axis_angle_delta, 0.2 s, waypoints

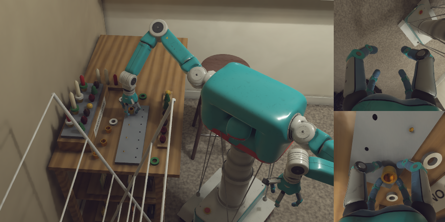R 259 -558 802, 1 1 -100, 32 -95 0, 47, tips 0 -30 122, 30 0 123, 0 30 123, -30 0 123. L 306 337 964, -1 1 -100, 0 -100 -1, 70, tips 0 42 123, 41 0 123, 0 -41 123, -42 0 123. Base. Camera 1119 494 2100, -53 -49 -70, -67 74 0

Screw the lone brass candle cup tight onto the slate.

right position: 0.0 0.0 0.0; rotation: 0.00 0.00 1.00 29.5; gripper: 4.7; thumb: 0.0 0.0 0.1; index: 0.0 0.0 0.0; middle: 0.0 0.0 0.0; ring: 0.0 0.0 0.0
left position: 0.0 0.0 0.0; rotation: -0.78 -0.62 -0.09 0.4; gripper: 7.0; thumb: 0.0 0.0 0.0; index: 0.1 0.0 0.0; middle: 0.0 -0.1 0.0; ring: -0.1 0.0 0.0
base: 0.0 0.0 0.0
